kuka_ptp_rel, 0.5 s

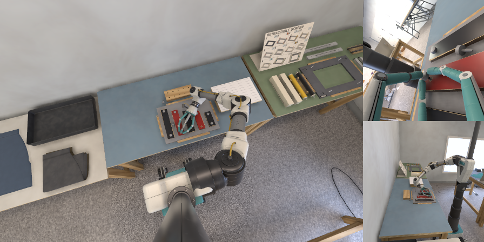R joints 62 42 -97 73 146 -86 55, 355 -125 42, -65 69 -33, 27 -19 -94, 13, tips 0 -8 196, 16 6 199, -14 5 199. Torso joints 501. Base. Camera 30 -26 1139, 34 -11 -93, -30 -95 0

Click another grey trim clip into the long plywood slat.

PTP_REL {A1 11.34, A2 8.47, A3 -7.26, A4 24.95, A5 -14.07, A6 18.08, A7 16.45}
GRIP(29.0)
SET_thumb({thumb_x 0.0, thumb_y -11.9, thumb_z 2.6})
SET_index({index_x 3.4, index_y 4.5, index_z 0.2})
SET_middle({middle_x -4.9, middle_y 4.4, middle_z 0.2})
